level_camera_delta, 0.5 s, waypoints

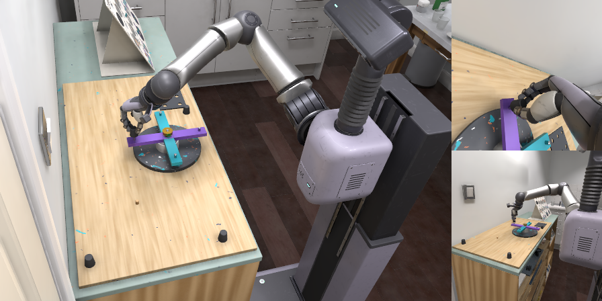R -184 791 932, 0 100 0, -89 0 46, 13, tips 12 25 104, 20 50 106, 5 51 105, -8 36 47. Base. Camera 898, 6 67 74, 100 -9 0

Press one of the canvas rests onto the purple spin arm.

R500517499500500502487t503523491i498487495m499490495r500499501 B500500500
